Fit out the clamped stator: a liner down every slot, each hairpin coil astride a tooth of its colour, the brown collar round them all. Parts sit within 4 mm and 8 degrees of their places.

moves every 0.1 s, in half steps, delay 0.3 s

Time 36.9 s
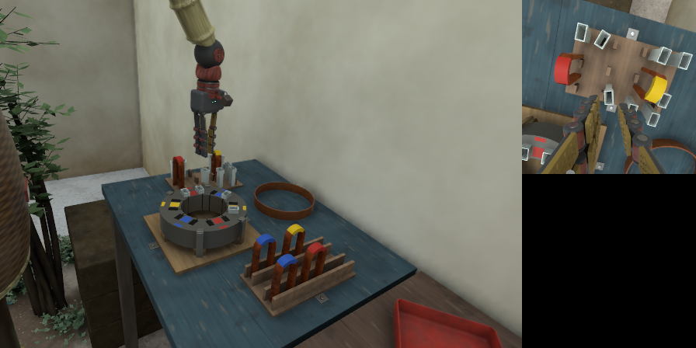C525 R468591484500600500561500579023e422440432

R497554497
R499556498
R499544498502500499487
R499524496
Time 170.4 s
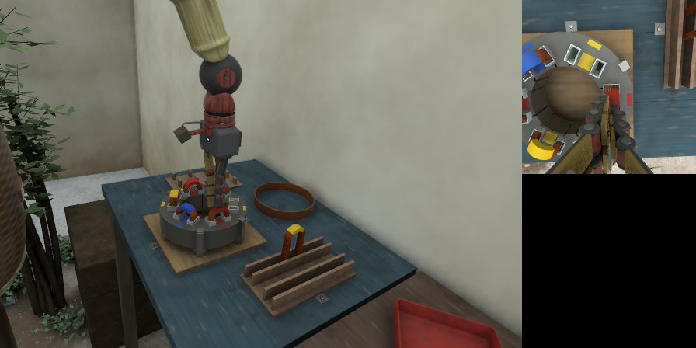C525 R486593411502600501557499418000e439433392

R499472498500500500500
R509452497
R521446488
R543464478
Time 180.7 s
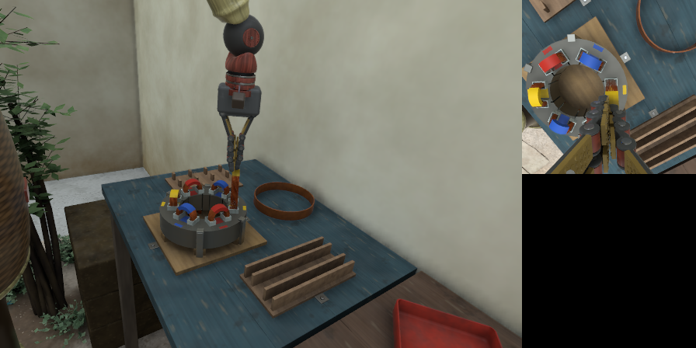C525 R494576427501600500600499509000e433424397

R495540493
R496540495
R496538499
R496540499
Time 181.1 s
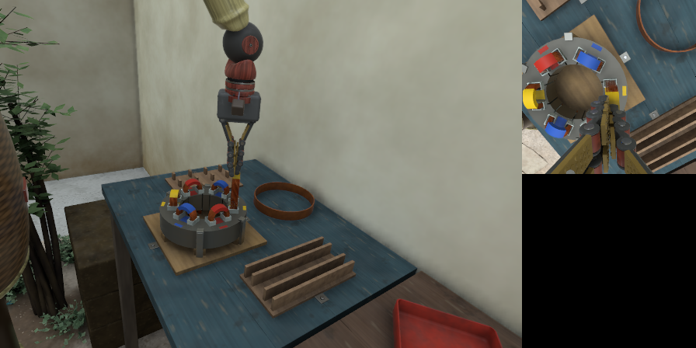C525 R494579426501600501600499508000e435427397

R494538500
R494536500
R496534499
R496530499
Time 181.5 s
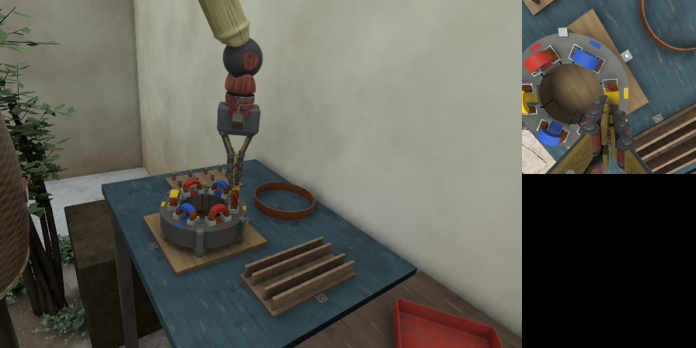C525 R494586426501600500600499508000e438432398

R495524498
R495520498
R495522498
hold
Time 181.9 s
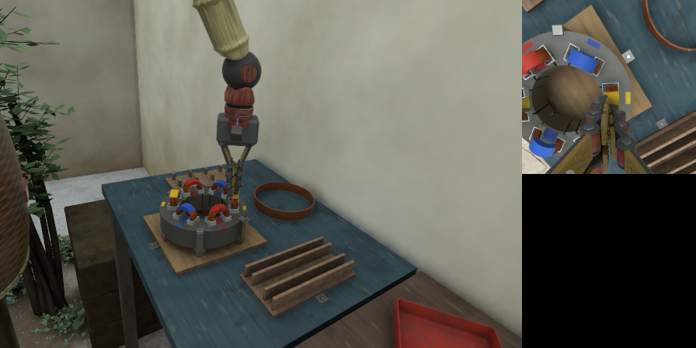C525 R494593426501600501600499508000e440436399

R495522498
hold
hold
R495494498
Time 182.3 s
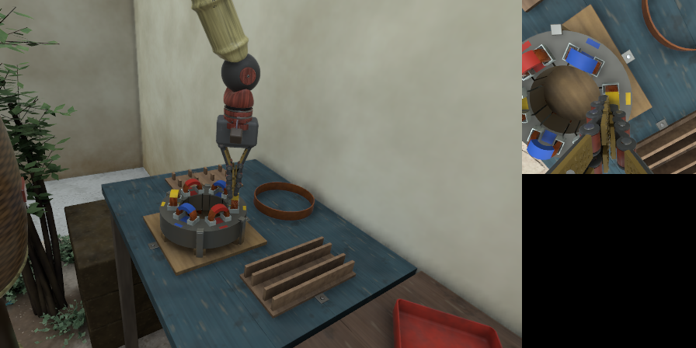C525 R494593426501600501600499509000e440437400

R498470501500500500500
R504456511502498499500
R506456523500494500500
R515474548500490500500
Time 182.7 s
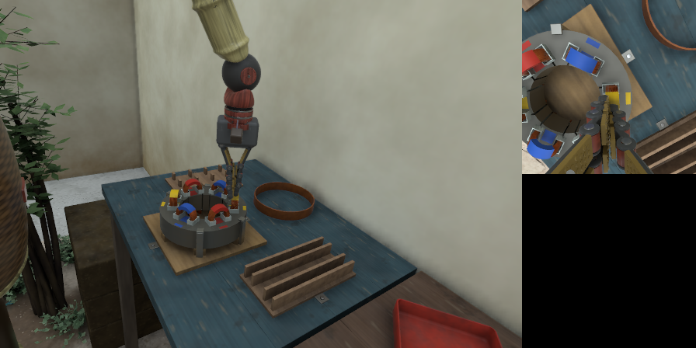C525 R494593426501600501600499508000e440437399

R531494576500486500515
R536522589498484501500
R539542590498482501500
R532558582500484500500
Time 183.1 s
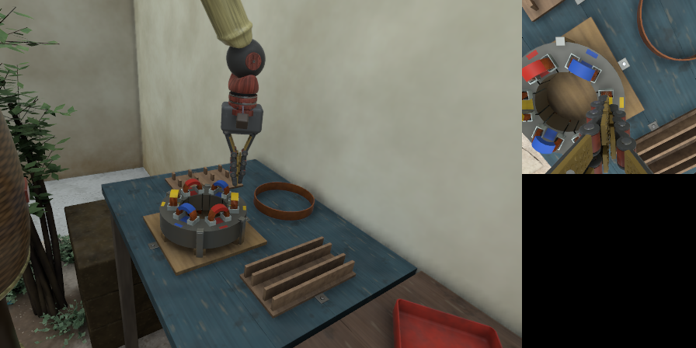C525 R496586432501600501599499512000e438433401

R528566573502486499500
R525572563502488499500
R523568558504488499500
R516550539502492499500
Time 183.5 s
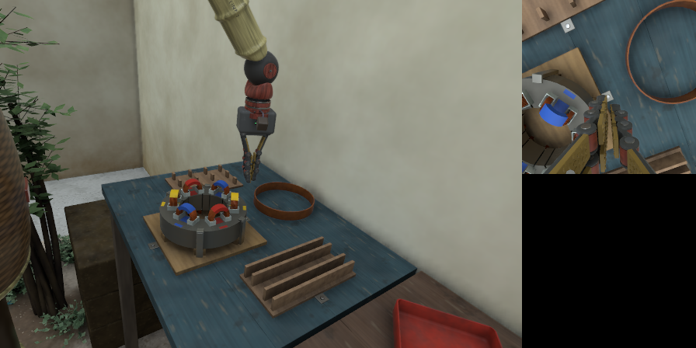C525 R505594451500600499597500524007e443448412

R509526520501496497500
R503506508
hold
hold
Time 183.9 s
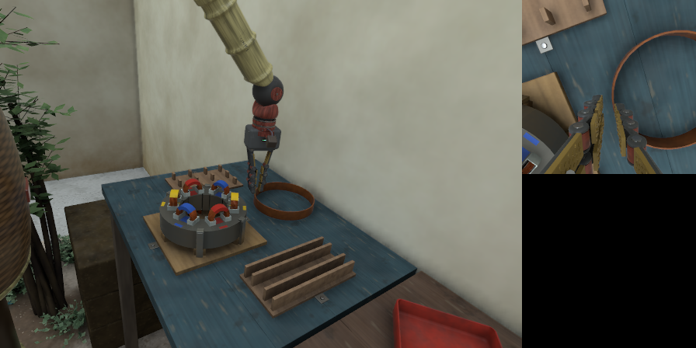C525 R509609464499600499595501532015e447466420

hold
hold
hold
R501498497
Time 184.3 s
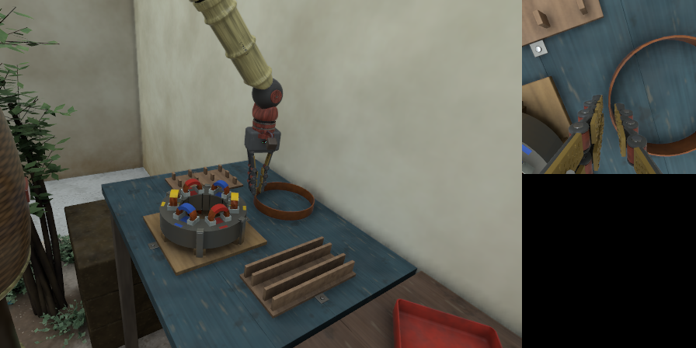C525 R510610465500600500594500533015e447467421

hold
R501496496
hold
hold
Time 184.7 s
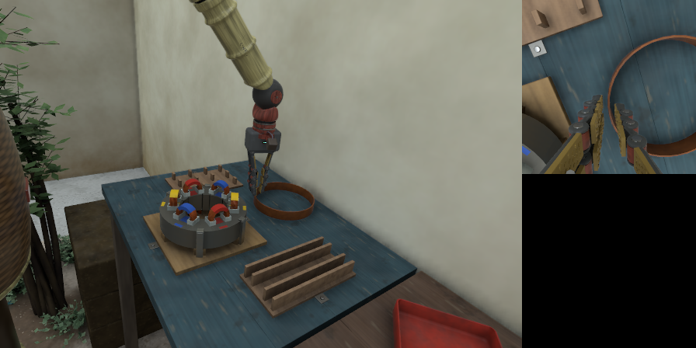C525 R510610465500600500595500533015e447467421

hold
R497500499
R497508497
R499520496
R499534496
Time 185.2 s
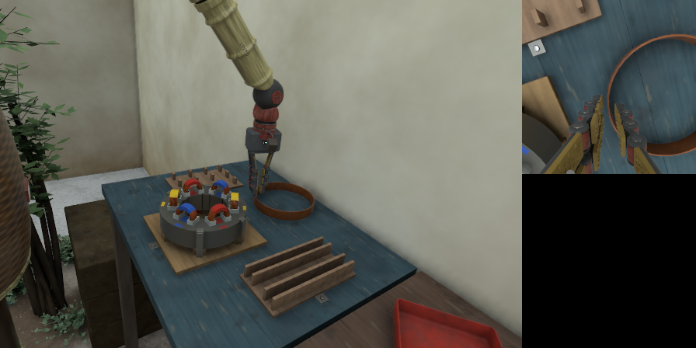C525 R510610465500600500595500533015e447467420

R499534496502498499485
R497522497
R499508498500500500500
R497502497
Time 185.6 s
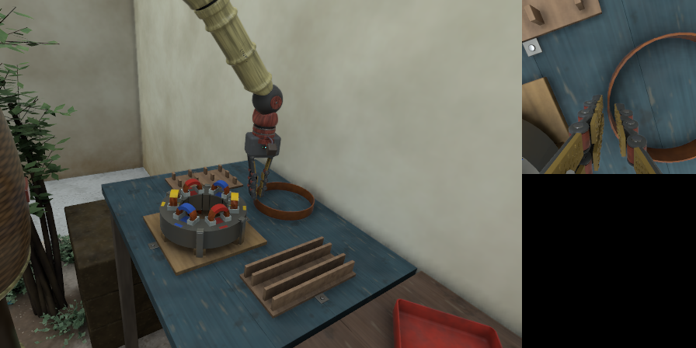C525 R510615465500600500595500533015e447471421

hold
R499496498
hold
hold
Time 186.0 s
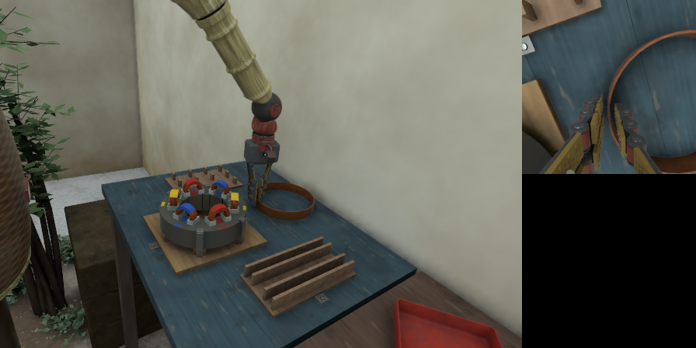C525 R510619465500600500594500533013e448474421

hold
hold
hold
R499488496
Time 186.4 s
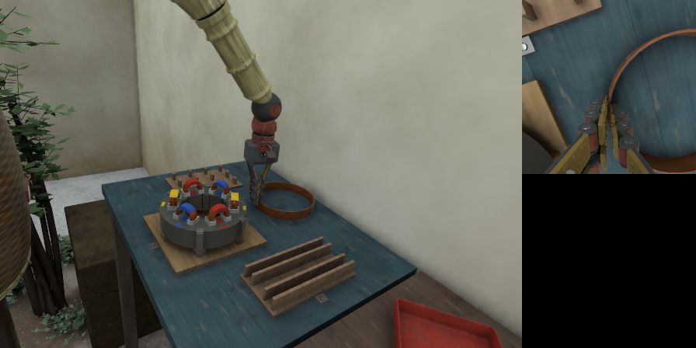C525 R510619465500600500594500533002e448474421

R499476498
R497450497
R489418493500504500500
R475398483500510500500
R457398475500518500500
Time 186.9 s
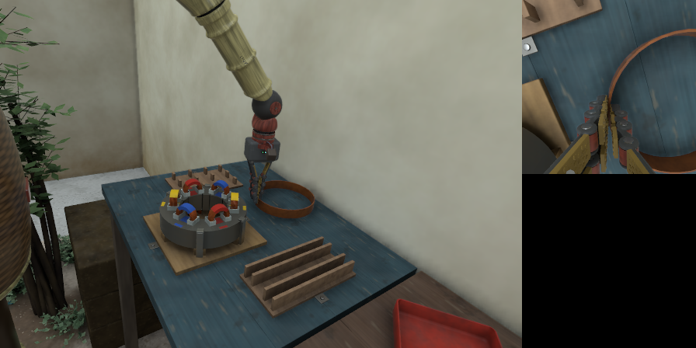C525 R510616465500600500594500533002e448473421

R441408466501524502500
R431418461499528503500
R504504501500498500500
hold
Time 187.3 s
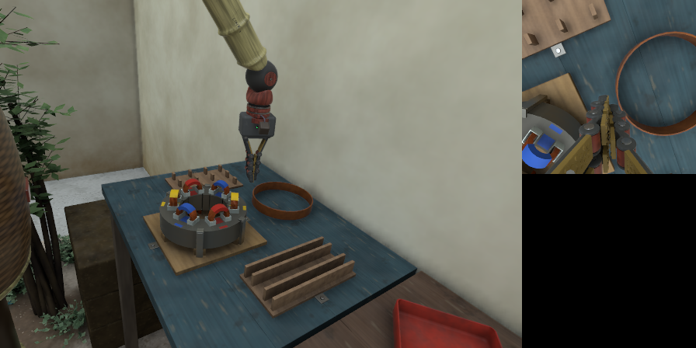C525 R503596461501600500597499524000e443454418

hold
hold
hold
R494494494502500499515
